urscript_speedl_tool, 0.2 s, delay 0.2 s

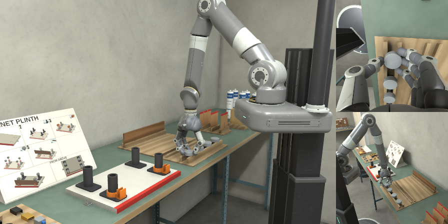R 110 485 1448, 0 100 0, -83 0 56, 43, tips 0 -31 175, 30 22 176, 0 35 179, -30 22 176. Base. Camera 535, 0 20 98, 100 -1 0

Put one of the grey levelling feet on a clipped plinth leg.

speedl(in_tool([0.000, -0.001, -0.021, 0.00, 0.00, 0.00]), a=5)
rq_move(207)
set_thumb([0.000, -0.017, 0.004])
set_index([0.000, 0.009, 0.005])
set_middle([0.000, 0.009, 0.001])
set_ring([0.000, 0.009, 0.005])
set_base([0.000, 0.000, 0.00])
